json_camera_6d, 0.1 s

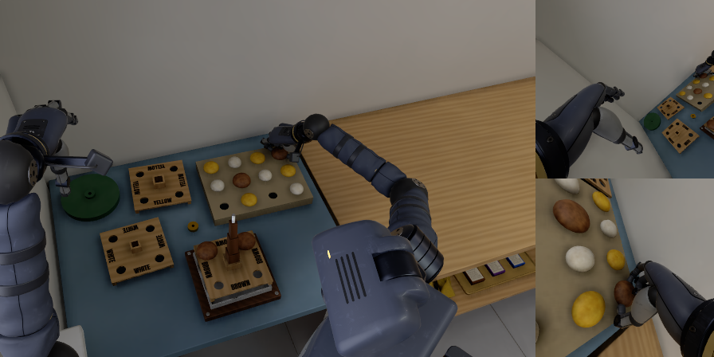R 38 -75 1594, 2 48 87, -89 -39 24, 29, tips 15 17 109, 16 77 109, 6 44 69, -10 40 61, -21 40 56. L -312 -39 795, -10 34 93, 8 94 -34, 96, tips 15 12 123, 21 -106 124, 4 -106 125, -13 -107 122, -28 -104 102. Base. Camera 1199, 7 -64 -77
{"right": {"position": [0.038, -0.075, 1.594], "rotation": [-0.451, 0.786, -0.423, -0.892, -0.385, 0.235], "gripper": 0.029, "thumb": [0.015, 0.017, 0.109], "index": [0.016, 0.077, 0.109], "middle": [0.006, 0.044, 0.069], "ring": [-0.010, 0.040, 0.061], "little": [-0.021, 0.040, 0.056]}, "left": {"position": [-0.312, -0.039, 0.795], "rotation": [0.992, -0.038, 0.120, 0.076, 0.938, -0.337], "gripper": 0.096, "thumb": [0.015, 0.012, 0.123], "index": [0.021, -0.106, 0.124], "middle": [0.004, -0.106, 0.125], "ring": [-0.013, -0.107, 0.122], "little": [-0.028, -0.104, 0.102]}, "base": [0.000, 0.000, 0.000]}

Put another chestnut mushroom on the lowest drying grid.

{"right": {"position": [0.037, -0.073, 1.597], "rotation": [-0.449, 0.786, -0.425, -0.893, -0.380, 0.239], "gripper": 0.014, "thumb": [0.015, 0.021, 0.108], "index": [0.017, 0.073, 0.108], "middle": [0.006, 0.044, 0.065], "ring": [-0.010, 0.041, 0.058], "little": [-0.021, 0.040, 0.053]}, "left": {"position": [-0.312, -0.040, 0.796], "rotation": [0.992, -0.038, 0.119, 0.076, 0.938, -0.338], "gripper": 0.096, "thumb": [0.015, 0.012, 0.123], "index": [0.021, -0.106, 0.124], "middle": [0.004, -0.106, 0.125], "ring": [-0.013, -0.107, 0.122], "little": [-0.028, -0.104, 0.102]}, "base": [0.000, 0.000, 0.000]}
